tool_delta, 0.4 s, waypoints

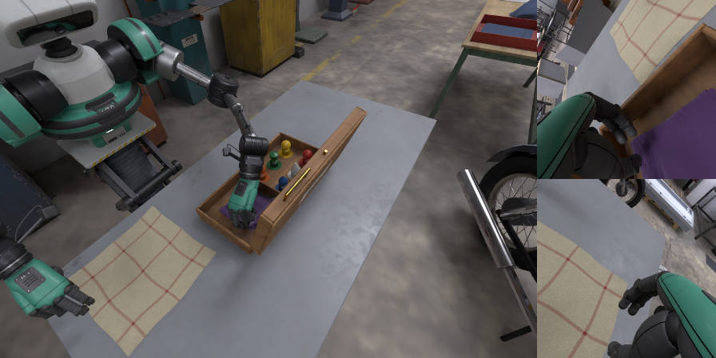R -464 581 170, 1 100 1, 81 0 -59, 42, tips 15 19 125, 24 75 125, 6 76 125, -10 40 66, -21 39 59. L -94 624 391, 20 97 -14, 57 0 82, 20, tips 15 -29 124, 24 -64 125, 6 -64 125, -10 -40 66, -21 -39 60. Base. Camera 681, -4 75 66, 100 5 0

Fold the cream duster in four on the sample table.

R500500500500500500501t500500500i500500500m500500500r500500499l501500500 L510483456496504467522t500511500i500488500m500488500r500500500l500500500 B500500500
